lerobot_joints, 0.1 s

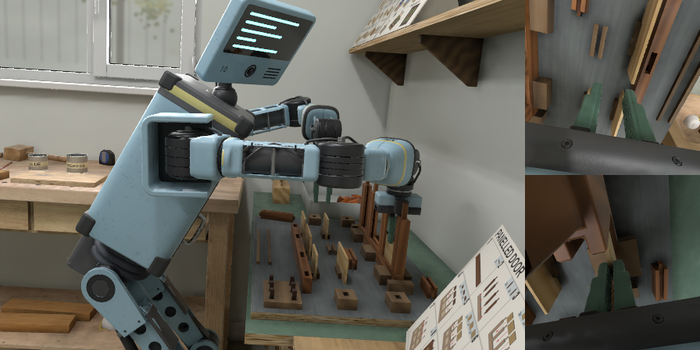R joints 121 18 -95 74 93 -86 -35, 591 -91 125, 0 0 -100, 100 1 0, 5. L joints 134 33 -100 118 -79 83 -7, 421 113 173, 1 1 -100, -100 -1 -1, 26. Torso joints 388. Base. Camera 226 -1318 504, 1 98 -18, 100 0 6
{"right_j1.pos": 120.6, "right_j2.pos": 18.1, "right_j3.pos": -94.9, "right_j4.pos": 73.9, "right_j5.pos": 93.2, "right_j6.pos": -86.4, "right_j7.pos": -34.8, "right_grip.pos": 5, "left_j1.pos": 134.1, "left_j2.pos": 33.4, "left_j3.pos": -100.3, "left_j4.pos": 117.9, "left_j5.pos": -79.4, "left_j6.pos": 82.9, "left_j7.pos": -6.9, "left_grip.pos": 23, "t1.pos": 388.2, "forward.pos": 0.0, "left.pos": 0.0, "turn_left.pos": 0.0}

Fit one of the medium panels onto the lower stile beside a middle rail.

{"right_j1.pos": 120.0, "right_j2.pos": 18.0, "right_j3.pos": -95.2, "right_j4.pos": 73.6, "right_j5.pos": 93.0, "right_j6.pos": -86.1, "right_j7.pos": -34.9, "right_grip.pos": 0, "left_j1.pos": 132.2, "left_j2.pos": 27.9, "left_j3.pos": -101.2, "left_j4.pos": 119.8, "left_j5.pos": -81.7, "left_j6.pos": 80.2, "left_j7.pos": 0.5, "left_grip.pos": 23, "t1.pos": 388.9, "forward.pos": -0.1, "left.pos": 0.0, "turn_left.pos": 0.0}
